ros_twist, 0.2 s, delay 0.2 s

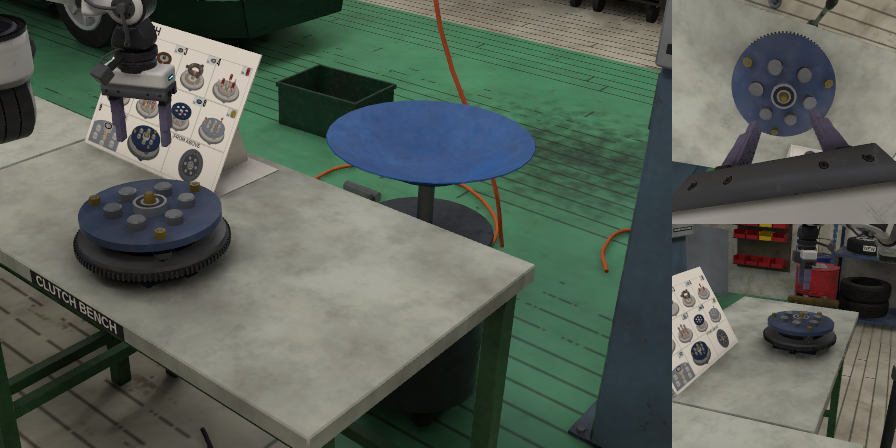R 507 121 230, 0 0 -100, -66 75 0, 68. Base. Camera -33 -1186 820, 51 71 -48, 82 -58 1

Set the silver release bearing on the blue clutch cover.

finished: true
